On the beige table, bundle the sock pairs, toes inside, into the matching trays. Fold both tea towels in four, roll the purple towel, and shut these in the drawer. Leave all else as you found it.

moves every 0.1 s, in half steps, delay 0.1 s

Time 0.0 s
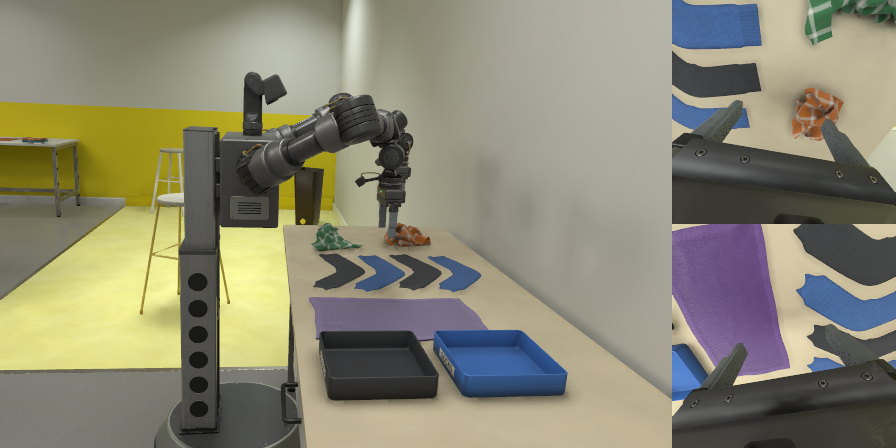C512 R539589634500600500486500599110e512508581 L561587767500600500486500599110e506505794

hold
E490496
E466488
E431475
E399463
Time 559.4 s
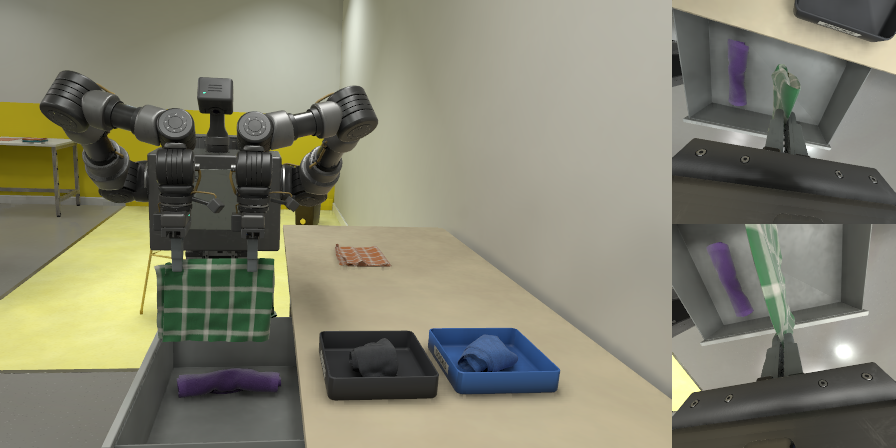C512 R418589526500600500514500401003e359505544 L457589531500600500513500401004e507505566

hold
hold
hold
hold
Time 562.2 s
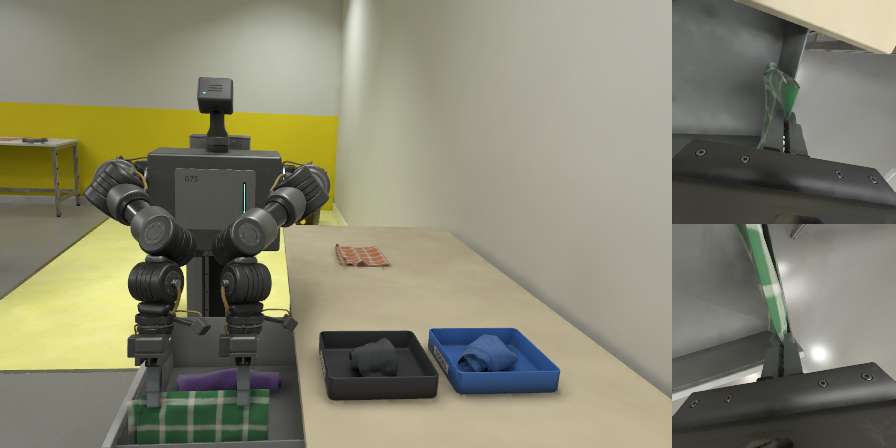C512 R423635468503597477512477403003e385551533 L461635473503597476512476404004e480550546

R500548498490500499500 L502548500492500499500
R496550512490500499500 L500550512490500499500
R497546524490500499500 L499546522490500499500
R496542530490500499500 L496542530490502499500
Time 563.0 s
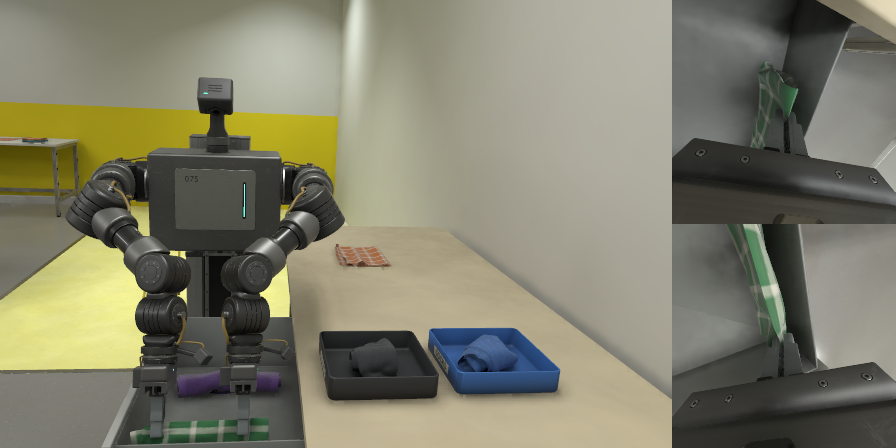C512 R422653473504594465511465407003e375559530 L461653478504594465511465407004e491560546

R495534540492500499500 L495532540492500499500
R495534540492500499500 L495534540492500499500
R495536538492500499500 L497538540492500499500
R495538538494500499500 L497538538492500499500
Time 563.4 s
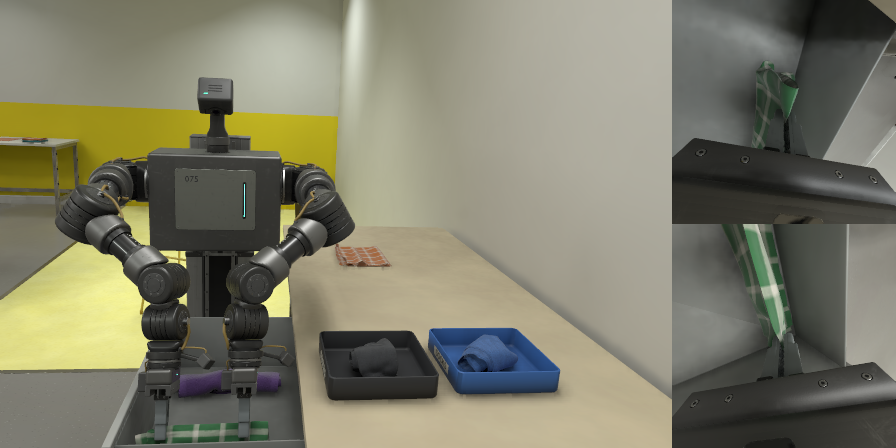C512 R421659481505592460511460409003e370562529 L460659485505592460511460409004e496563547

R495538538494500499500 L497536538492500499500
R495538540492500499500 L497538538492502499500e508518503
R495536540492500499500 L497536538492500499500e508518503
R495536538492500499500 L497536540492500499500
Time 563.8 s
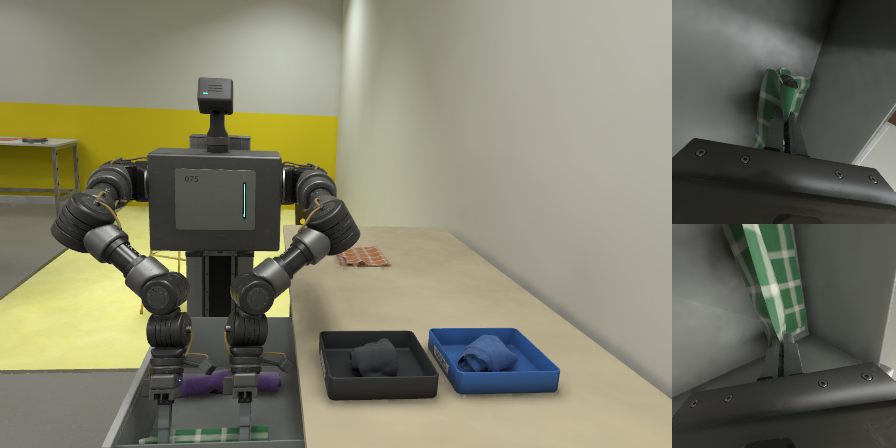C512 R420667488506590456510456411003e368567529 L459667493505589455510455411004e499567547

R495536538492500501500 L497536540492500499500
R495536540492500501500 L497536538492500499500
R495532540494500499500 L497534538494500499500
R495532538494500499500e493536505 L495532538494500499500e507536509
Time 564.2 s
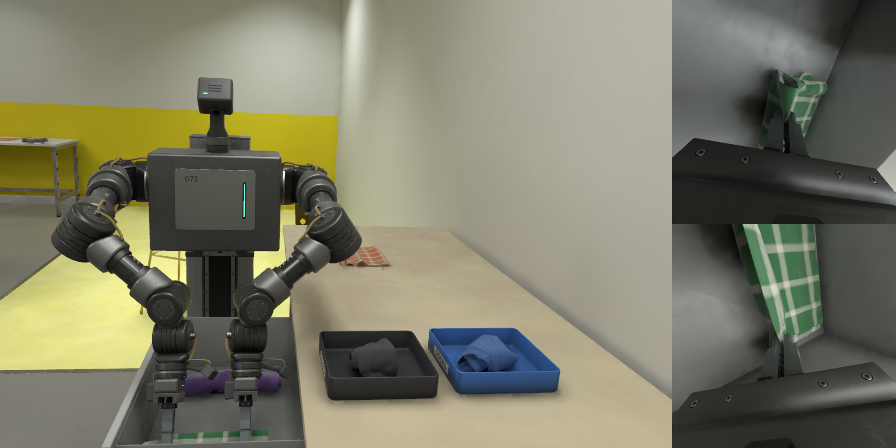C512 R419674496506587451510451414003e368572530 L458674500506587451510451414004e500572548

R495530536494500499500e489544507 L495530538e513542512
R495532538494500499500e491544509 L497530538494500499500e513542512
R497530538 L497530538494500499500
R495526536496500499500 L497526536494500499500
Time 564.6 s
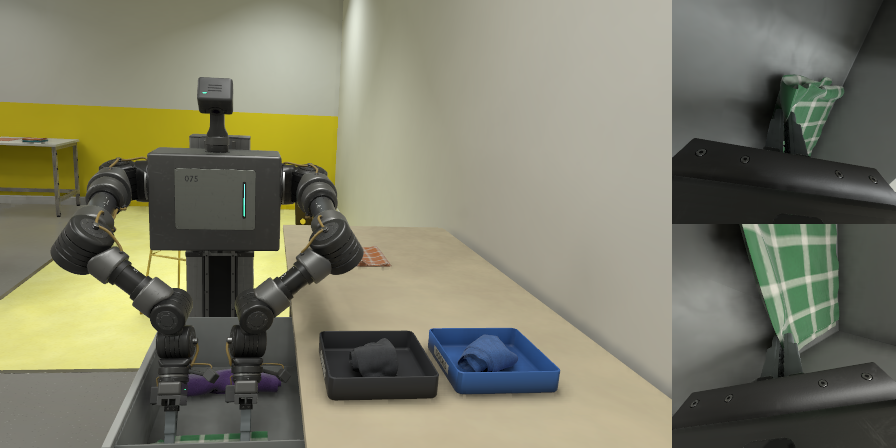C512 R418680503507585448510448415003e366579531 L457680508506585448510448415004e502580550

R497516524 L497516522
R499506510 L499506510
hold
hold
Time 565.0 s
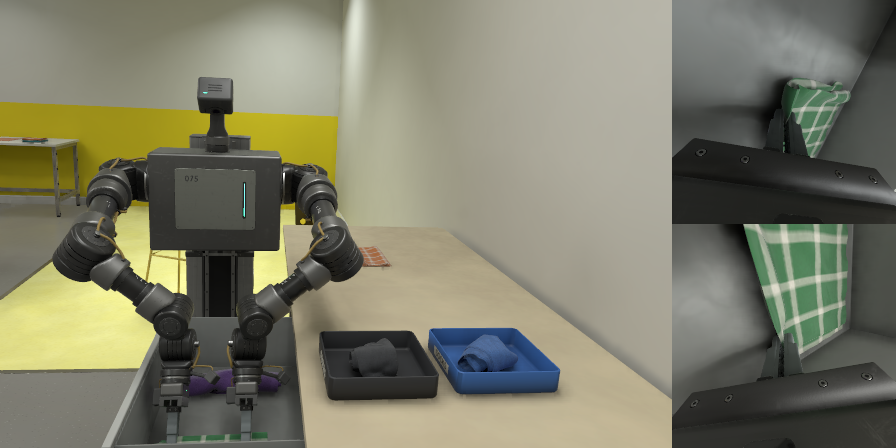C512 R418683508507584447510446416003e367583532 L457684512506584446510446417004e502584551

hold
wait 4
R500498502498500500514 L500498502500500500513
hold
hold
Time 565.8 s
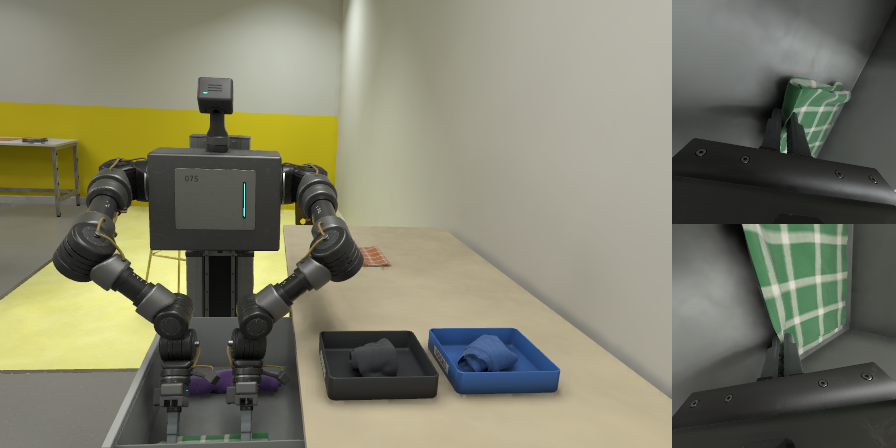C512 R418683508507584446510446417003e367583532 L457683513506584446510446416016e502583551

R499500504 L498498502
R498500516 L498498516
R496500530 L496498532
R495498538 L497500540
